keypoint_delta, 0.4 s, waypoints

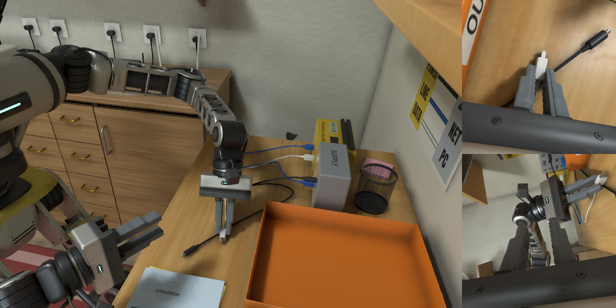R -129 412 402, 74 0 67, 0 100 0, 26. L -10 533 515, -5 89 -45, -99 0 12, 11. Base. Camera 552, 1 55 84, 100 -1 0

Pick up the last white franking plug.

R500500500 L500490500510500499490500501 B500500500
